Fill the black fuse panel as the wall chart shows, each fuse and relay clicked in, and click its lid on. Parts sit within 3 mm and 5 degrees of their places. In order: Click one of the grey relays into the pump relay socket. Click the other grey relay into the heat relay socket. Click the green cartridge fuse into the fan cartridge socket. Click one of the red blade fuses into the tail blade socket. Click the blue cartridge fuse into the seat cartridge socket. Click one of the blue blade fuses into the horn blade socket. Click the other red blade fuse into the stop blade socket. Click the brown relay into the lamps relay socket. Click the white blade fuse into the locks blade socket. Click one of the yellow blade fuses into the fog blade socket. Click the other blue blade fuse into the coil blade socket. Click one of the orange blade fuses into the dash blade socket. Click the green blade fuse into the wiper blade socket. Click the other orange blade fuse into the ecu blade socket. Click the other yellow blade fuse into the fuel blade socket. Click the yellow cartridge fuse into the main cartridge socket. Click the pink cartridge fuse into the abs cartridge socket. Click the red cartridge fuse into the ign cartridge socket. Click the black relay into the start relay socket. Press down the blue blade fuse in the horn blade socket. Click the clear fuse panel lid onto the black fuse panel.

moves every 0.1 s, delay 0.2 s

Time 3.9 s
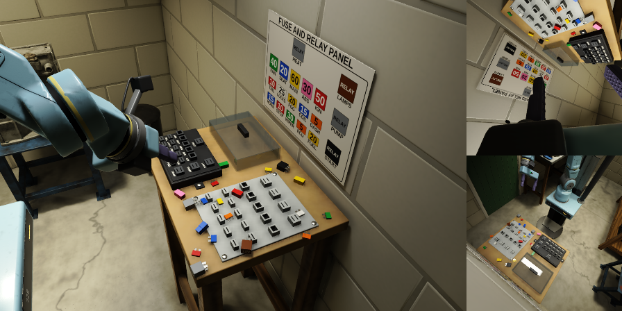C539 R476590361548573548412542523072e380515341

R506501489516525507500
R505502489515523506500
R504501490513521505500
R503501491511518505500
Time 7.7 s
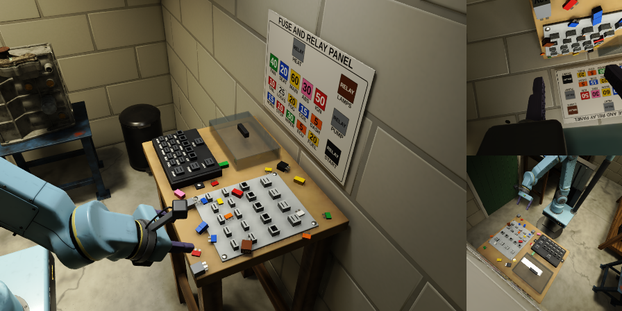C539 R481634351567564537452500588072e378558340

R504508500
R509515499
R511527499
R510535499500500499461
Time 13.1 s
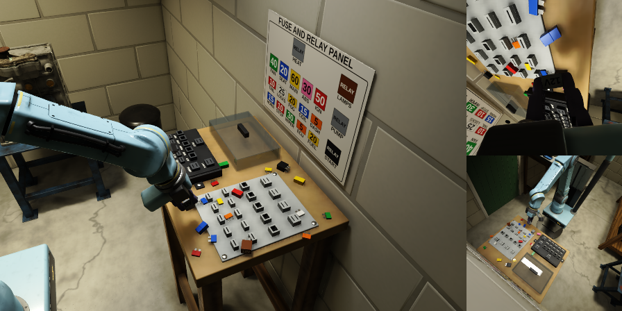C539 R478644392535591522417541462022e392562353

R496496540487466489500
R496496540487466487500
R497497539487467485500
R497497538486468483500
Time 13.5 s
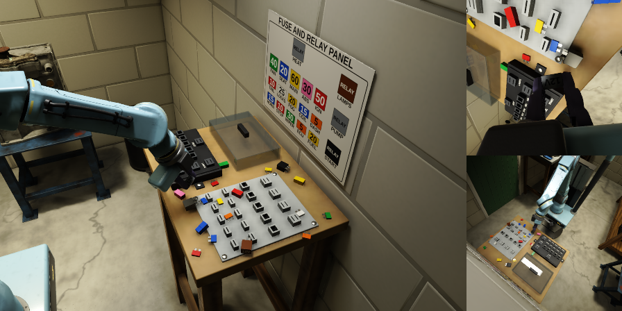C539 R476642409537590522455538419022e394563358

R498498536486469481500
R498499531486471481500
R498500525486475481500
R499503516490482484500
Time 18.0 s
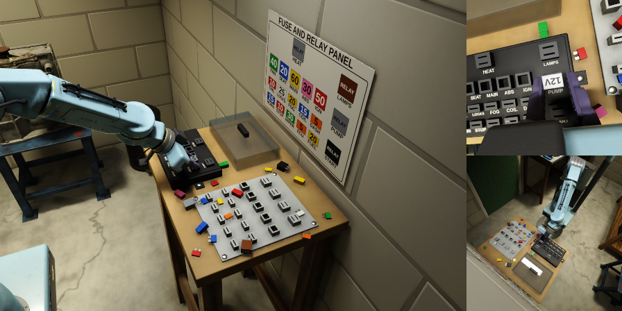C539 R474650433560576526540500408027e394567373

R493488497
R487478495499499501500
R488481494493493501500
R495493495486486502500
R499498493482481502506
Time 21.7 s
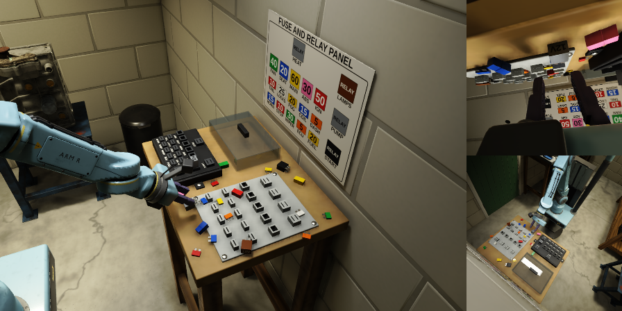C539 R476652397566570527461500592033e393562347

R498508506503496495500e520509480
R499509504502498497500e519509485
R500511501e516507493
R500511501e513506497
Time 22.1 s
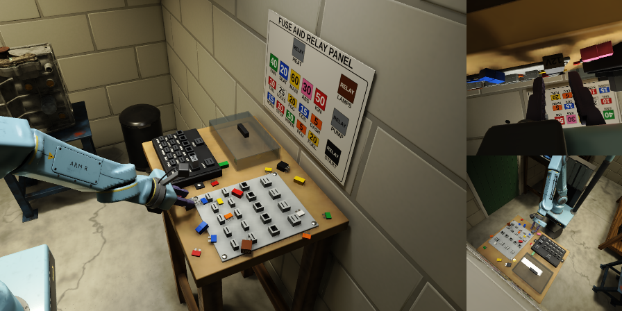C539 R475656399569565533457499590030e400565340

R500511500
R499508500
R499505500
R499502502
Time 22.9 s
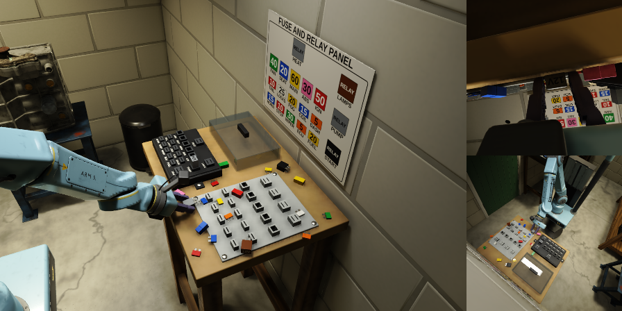C539 R475660399569564533457500590030e407568337

hold
hold
hold
hold
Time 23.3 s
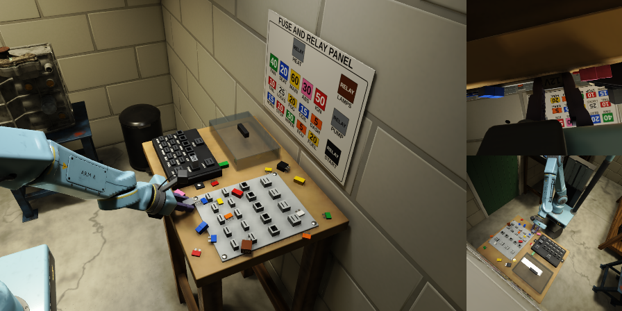C539 R475660400570564533457500590022e407568337

hold
R501495500
R501488500501501501500
R501479504508508504500
R500476510516516508500
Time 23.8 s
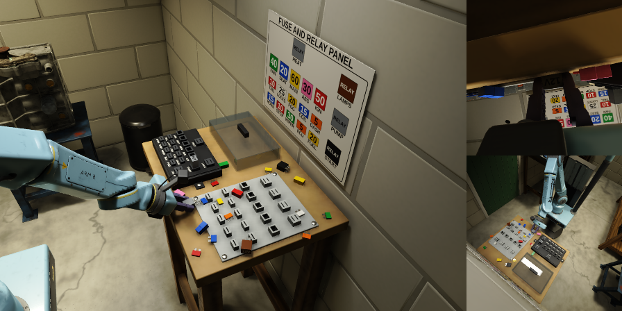C539 R475660400569564533457500590022e406568338

R500475518523523511500
R501478524527527512500
R501482528529528513500
R500485530529528513500
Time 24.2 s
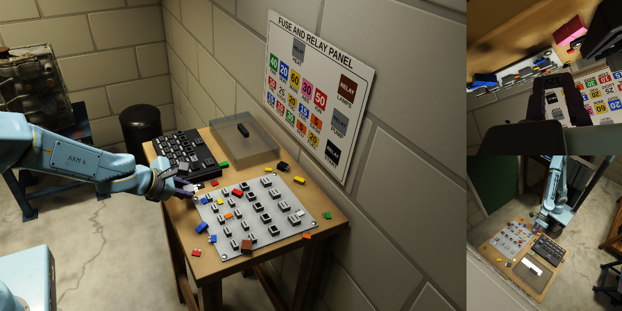C539 R475652403569564533473481594022e399564341

R500487532529528513500
R500489533529528513500
R500491533530528514500e522510508
R500492534530529513500e523512510
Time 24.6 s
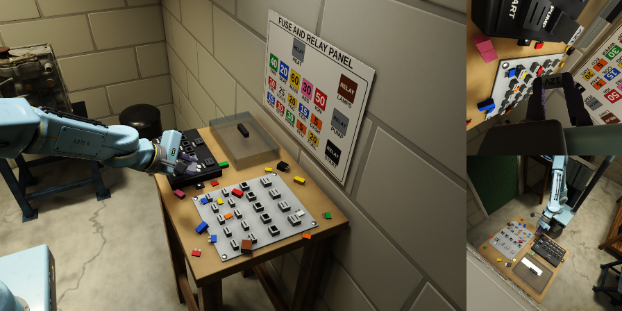C539 R475643417570564531524438574022e402566344

R501493534529529513500
R500494535529528513500
R500496533529528513500
R500497533529528514500
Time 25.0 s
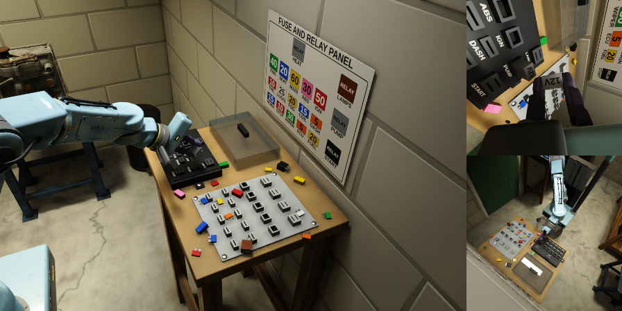C539 R475640431570565529561424523022e412571349

R500498533529529514500
R500499532529529513500
R499500532529528513500e516516521
R500502530530528513500e516517520
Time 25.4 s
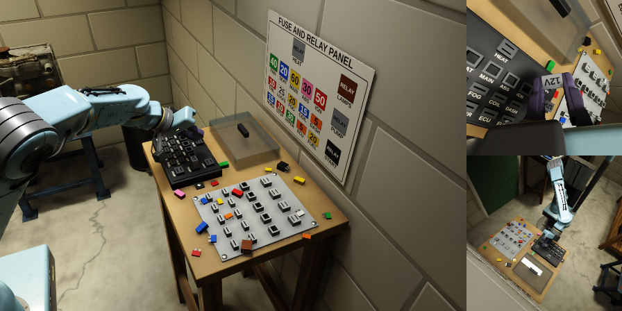C539 R476638446569567528572441463022e419576358

R500505525528527513500e513515518
R499507520525524512500e511513516
R500510512517517508500e509511510
R500511505510510504500
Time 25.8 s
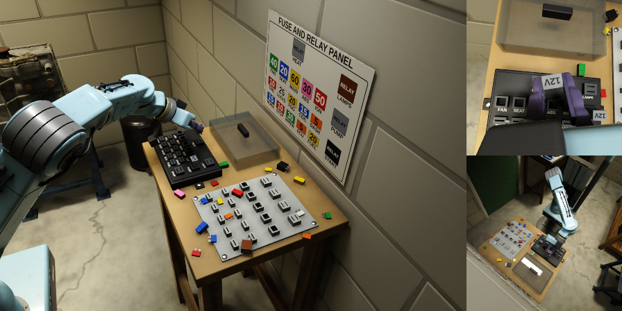C539 R476639458568568529554481418022e425583367

R500507501505504502500
hold
R500501500
hold
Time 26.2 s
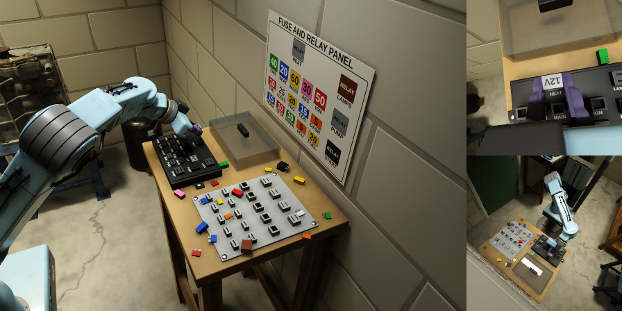C539 R476643461567568529540500408022e428586369

hold
hold
R500503500
R500507500
R500509500
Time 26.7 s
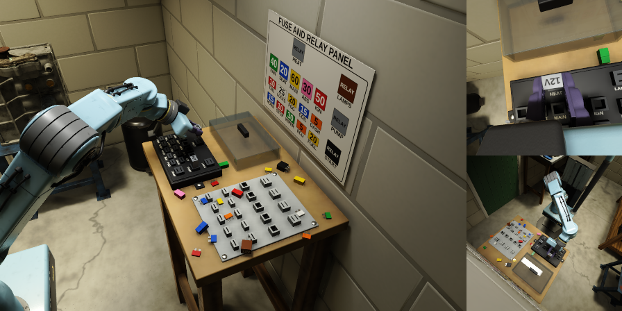C539 R476643461567568530540501408022e428586369

R500508500
R500506500
R500505500
R500505500
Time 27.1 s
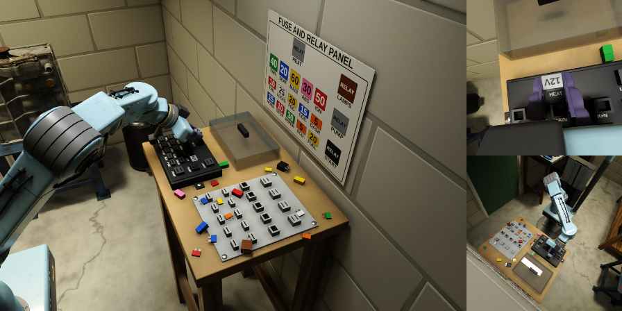C539 R476646461567568530540501408022e429587370

R499506500
hold
hold
hold
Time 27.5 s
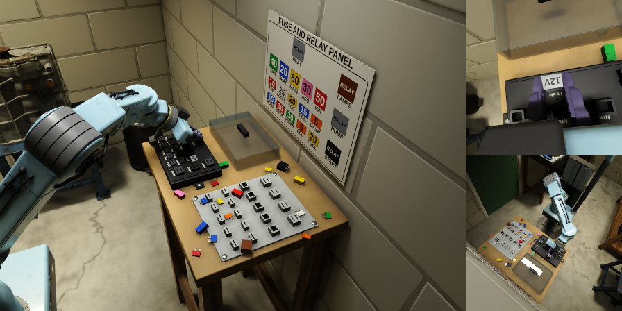C539 R476648462568567530540501408022e429588370

R500508499
R500511499499500502500
R500514499
R500516500499501503500
R500519500499501504500
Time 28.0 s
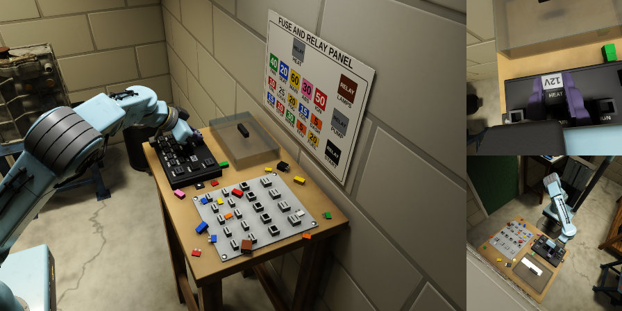C539 R476648462568567530540500408022e429588370

R500522499498501505500
R500522499
R500517499
R500513499499500504500
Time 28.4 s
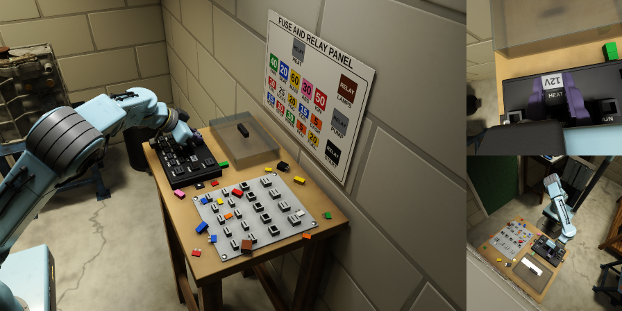C539 R476649462568567529540500408022e429588371

R500508499
R500505500500500503500
R500502500
R500501500
hold
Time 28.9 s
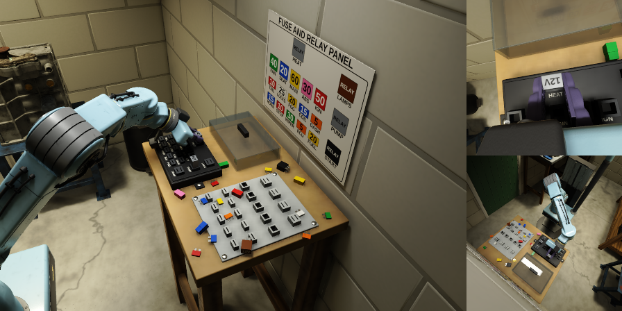C539 R476649462568567530540500408022e429588371

hold
R499501500500500500510
R499501500500500500505
hold
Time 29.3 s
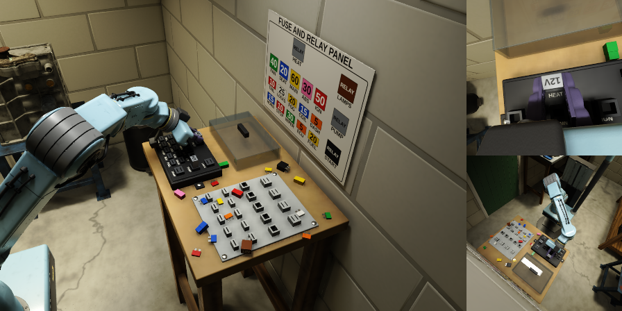C539 R476649462567568530540501408022e429588370

R501500499
hold
hold
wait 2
R494487497
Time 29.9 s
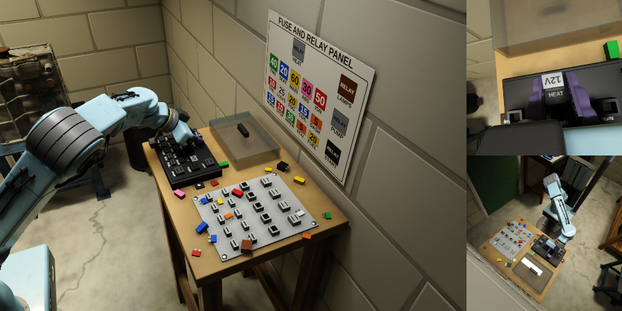C539 R475650462567568530540501408027e429588370

R489476494499501502500e490488492
R494474490496501508500e495492490
R507484487493501516497e505502492
R521494482490502523500e516514497
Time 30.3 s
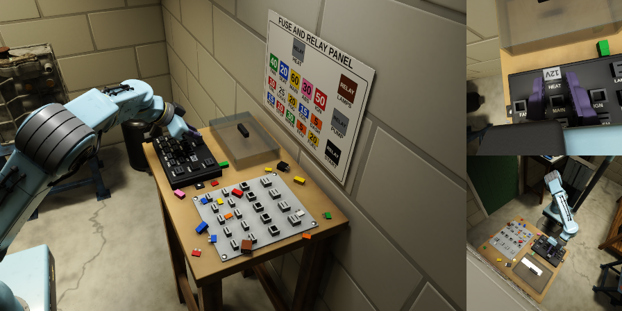C539 R472643460565570528539501408027e427585369

R529501480489502527500e522523504
R531508480490501526500e523528511
R530511481490501524500
R527516484491501522500
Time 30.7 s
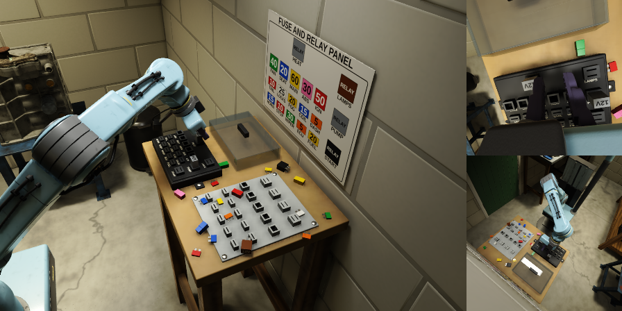C539 R482641452538591516536501407024e432590367

R524521486492501521500
R517523489493500516500
R508521494495500509500
R503515498498500504500
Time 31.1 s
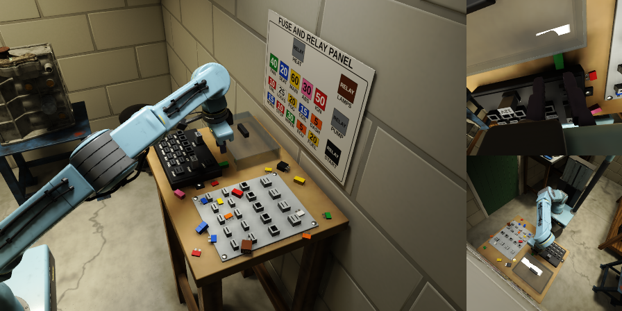C539 R493648445506600504535501406024e440604377

R501507499
hold
hold
hold
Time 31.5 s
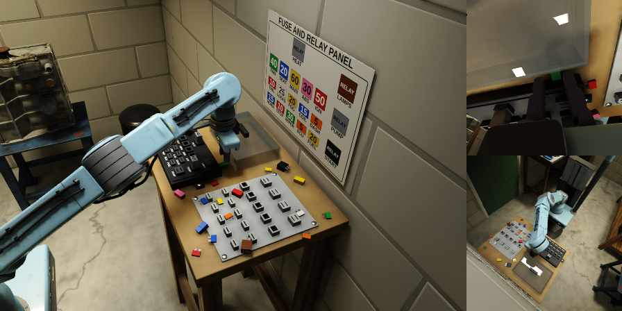C539 R494654444500600501535501406024e442610381

R498506497500499500497
R497512494500498500497
R498513495
R499511499
R499510501
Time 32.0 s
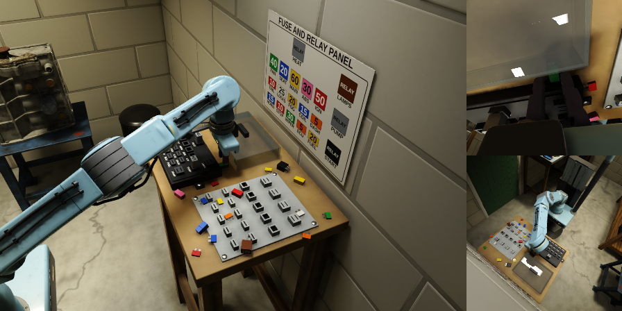C539 R494655443500600501536501407021e443610379

R500509500
R500507500
R501506499
hold
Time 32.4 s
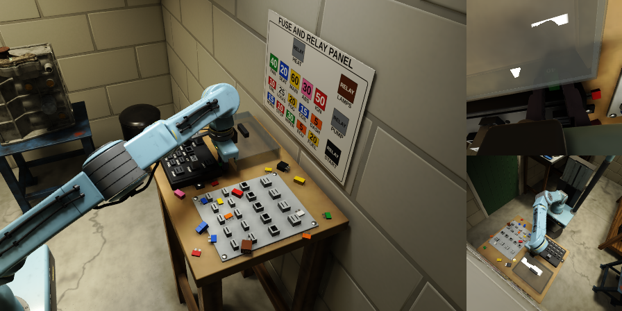C539 R493660443500600501537501407021e444610377

R501502497
R501502498500500500480
hold
hold
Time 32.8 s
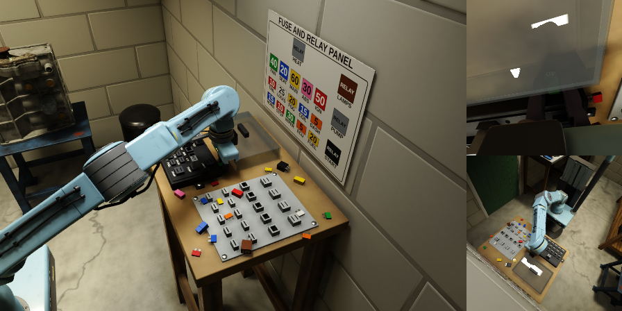C539 R493661442500600501537501407020e445611377

R500502500
hold
hold
hold
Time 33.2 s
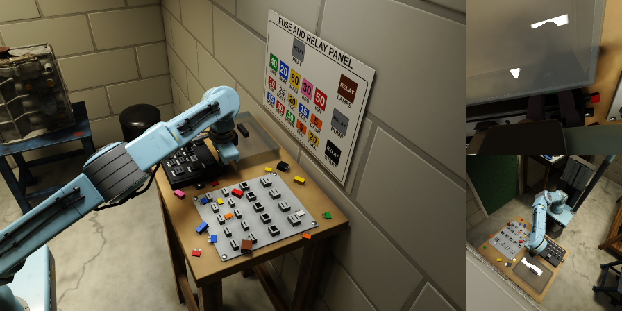C539 R494661442500600501537501407014e445610376

hold
R500493501e500500500
R500485501
R500479500
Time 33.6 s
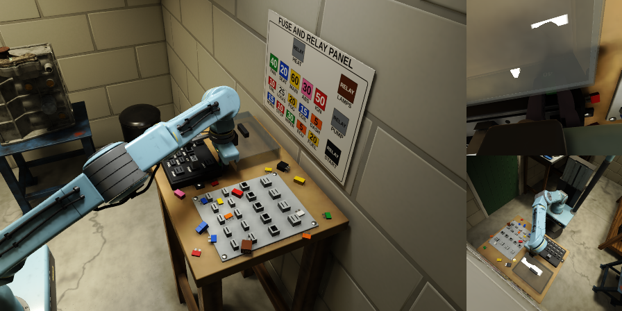C539 R494661442500600501537501407014e445610376

R499478498499502500500
R496473491499510500500
R491469481500519500500
R485474467501527500500
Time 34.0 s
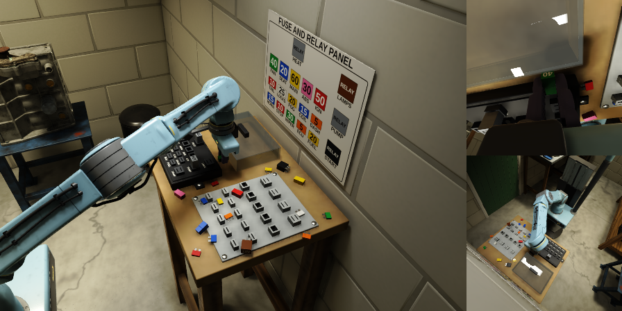C539 R494654442500600501536501407014e443608378

R481483457500532501500e491468449
R478491450500536501500
R476499447500537500500
R475507445500537500500
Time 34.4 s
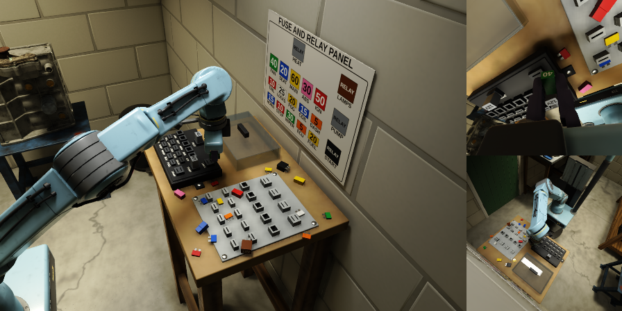C539 R488643429500600501499501400014e439596363

R475515446500537501500e476476452
R478524453500534501500e481484461
R482532462500531501500e486490472
R488532476500522501500e495497484
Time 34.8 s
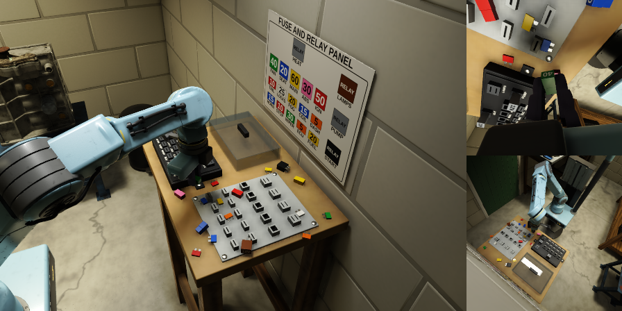C539 R477646406501600500446501416014e429583341

R495527489500512500500e502503493
R499519497500505500500
R500511500
R500506500
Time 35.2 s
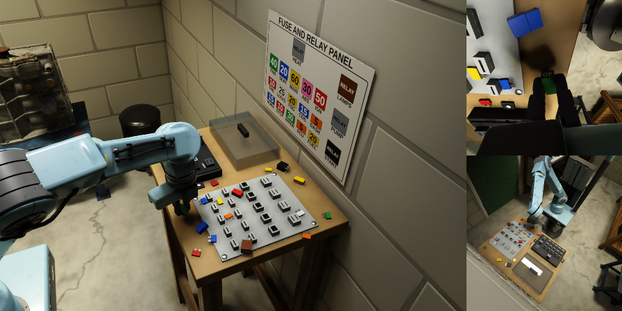C539 R471659395500600500422500438014e426581333

R500504500500500500510
R500502500500500500507
hold
hold
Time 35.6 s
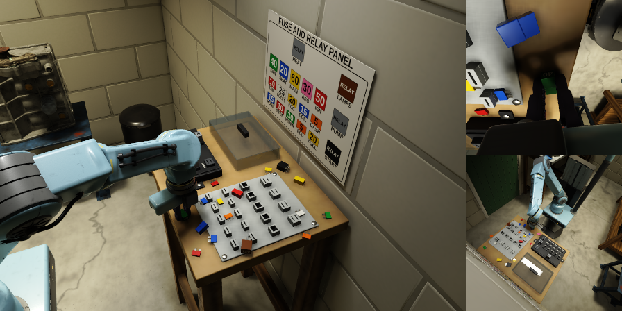C539 R471662395500600500421500439014e427582333

hold
hold
R501500500507500506500
R503497500514500511500
R504497499520500516500e519526465
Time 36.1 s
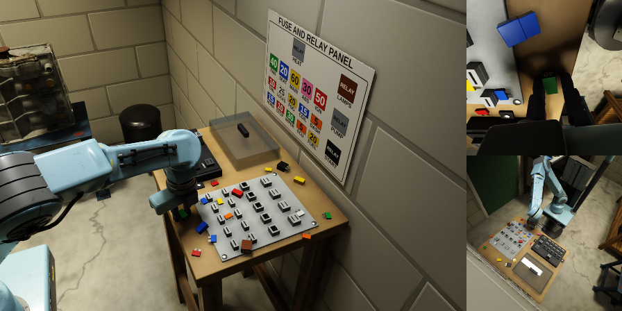C539 R472662395500600500421500439021e427582333

R502497500523499518500e522535459
R502498498525499519500
R501498499525500519500
R501499499522500517500
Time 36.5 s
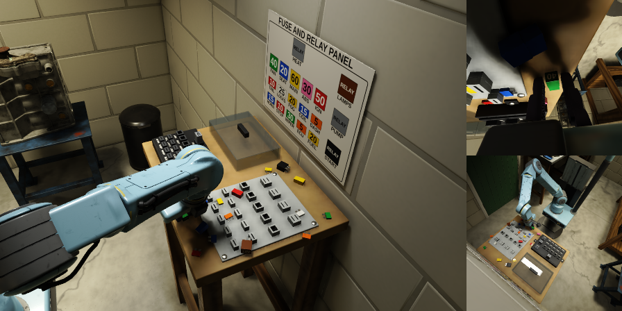C539 R473660395476592531421500439021e434592320

R501500499517499513500e515537477
R500501500510499508500
R501503499
R498502500
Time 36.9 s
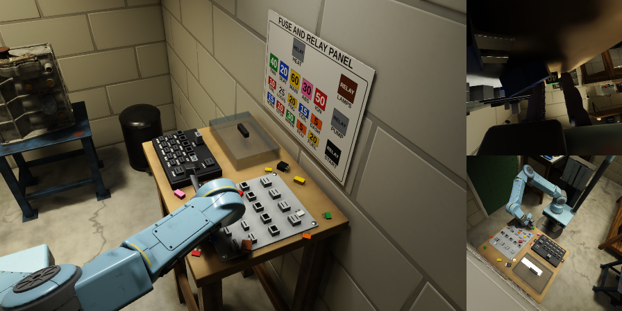C539 R473660394457572555422501438021e441609307

R497502499499500500490
R498502499499500500480
hold
hold
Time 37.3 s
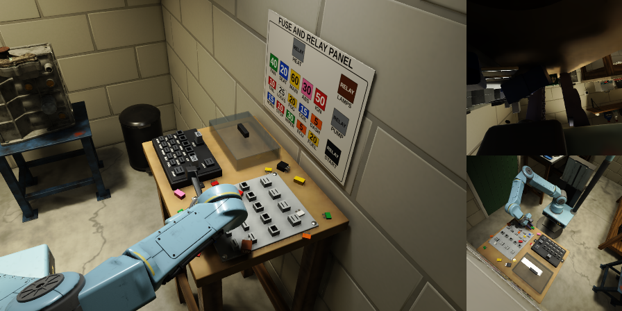C539 R473660394456570556422500438017e442611305

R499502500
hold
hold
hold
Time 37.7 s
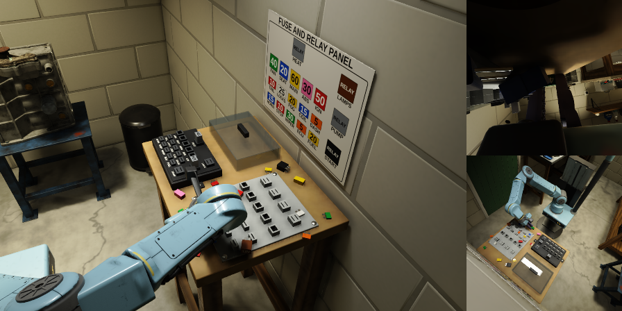C539 R473660394456570556422500438014e442611305

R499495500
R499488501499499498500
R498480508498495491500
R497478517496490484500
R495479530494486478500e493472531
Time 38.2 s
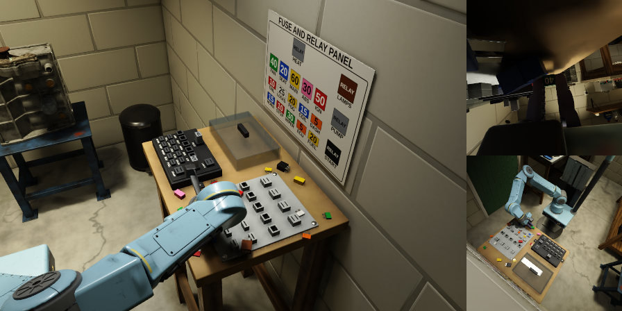C539 R473658394456571556422500438014e441609305

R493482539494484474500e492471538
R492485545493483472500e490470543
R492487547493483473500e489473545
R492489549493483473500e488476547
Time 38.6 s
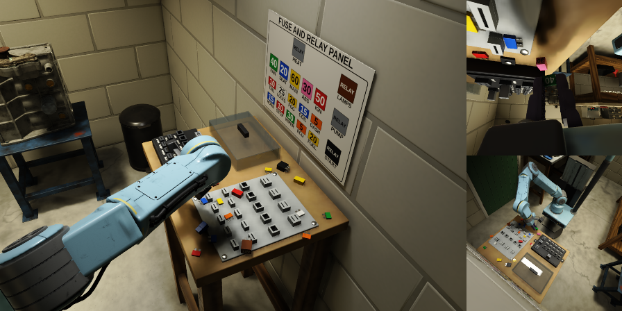C539 R470649406471586542438517423015e438598318

R492491548494484474500
R491491550494484473500
R491492550494484473500
R491493550494484473500e484489546
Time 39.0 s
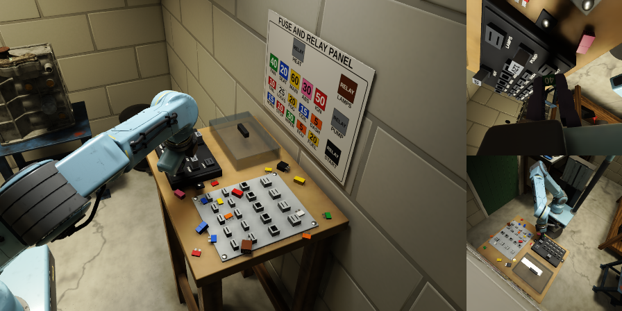C539 R467644426499596529469527409014e433587338

R492494551493483473500
R493495550493483473500
R492495549494483472500
R493497544494483472500e484499539
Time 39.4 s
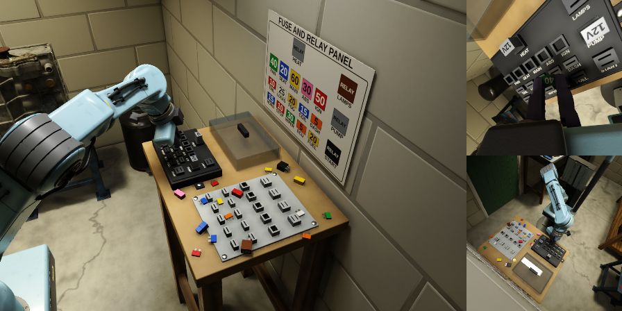C539 R464641446527593524499525403014e426582359

R494500538494485475500
R497505524496489482500
R499509510498494490500
R501507501499498496500
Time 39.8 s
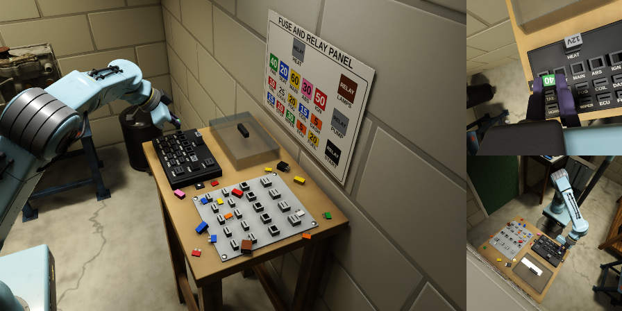C539 R460639468559576526534506406014e419581376

R501504500
R501501499500500500500
hold
R500501500
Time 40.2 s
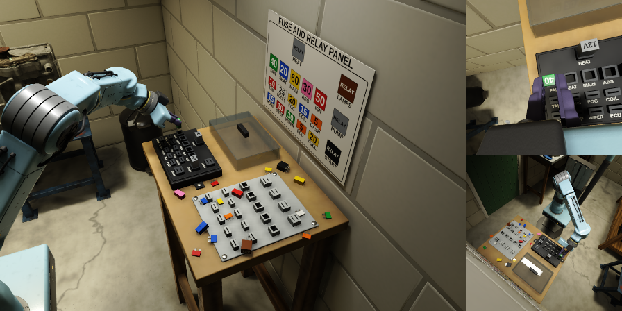C539 R460642470565571528540500408014e418581379

R500504500
R500508500
R500509500
R500508500
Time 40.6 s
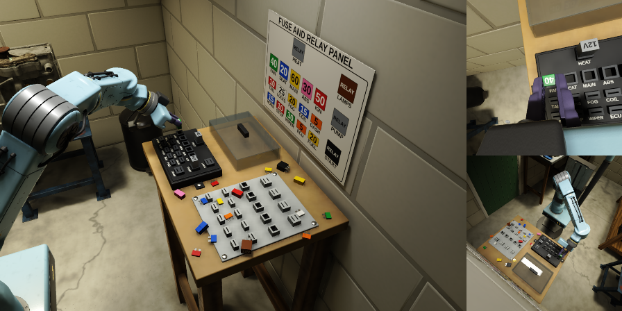C539 R460643470564571528540501408014e418582379

R500506500
R500506500
R500507500
R500508500
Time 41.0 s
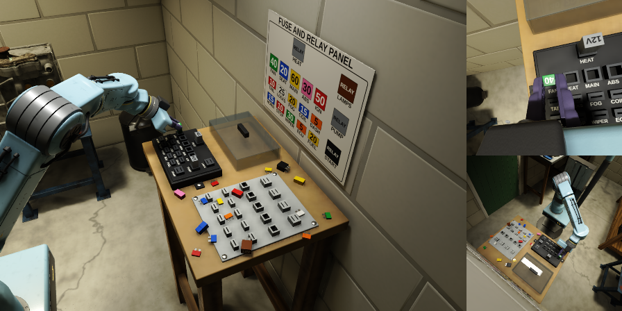C539 R460646470564571528540501408014e419583379

R500509500
R500510500
R500513500499500502500
R500515500
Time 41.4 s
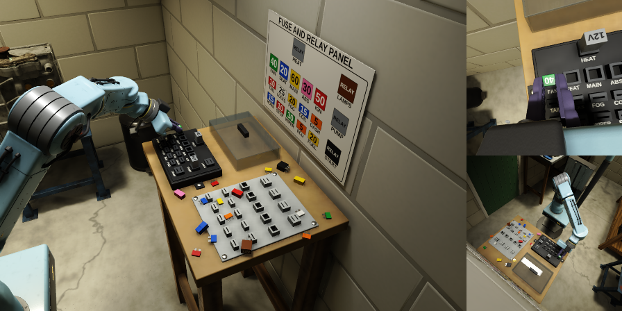C539 R460648470565570529540501408014e419583380

R500515500499500503500
R500517500
hold
hold
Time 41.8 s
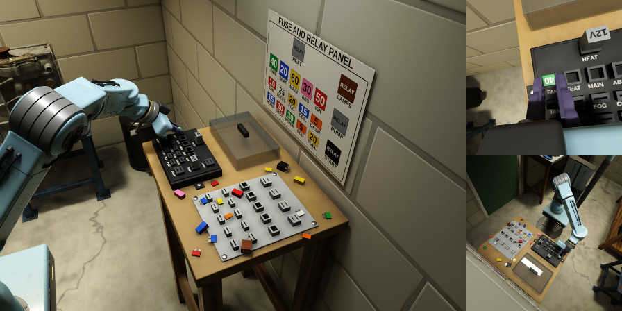C539 R460649470565570529540500408014e420584381

R500513500
R500508500499500503500
R500504500499500502500
R500501500500500501500
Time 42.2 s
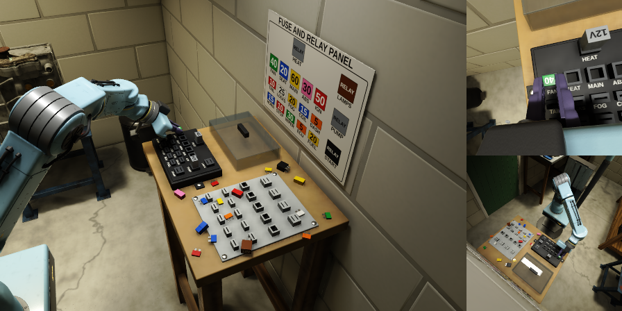C539 R460649470565570529540500408014e420584381

hold
hold
R500501500500500501510
R500501500500500501505
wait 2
